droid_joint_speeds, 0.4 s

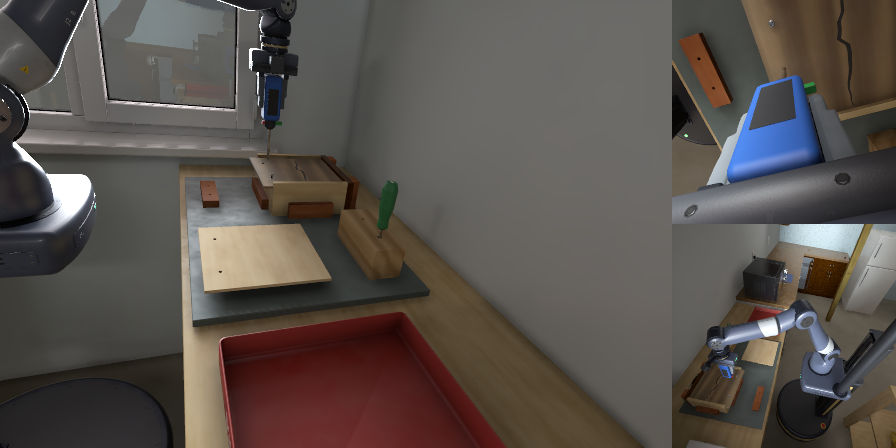R joints -27 44 53 0 83 116, 561 259 277, 0 1 -100, 100 1 0, 42. Torso joints 591. Base. Camera 357 -726 454, 36 82 -44, 93 -34 14

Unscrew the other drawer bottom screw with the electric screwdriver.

[-0.19, 0.20, -0.32, -0.01, 0.12, 0.19, 0.71, 0.000, 0.000, 0.000, 0.000]
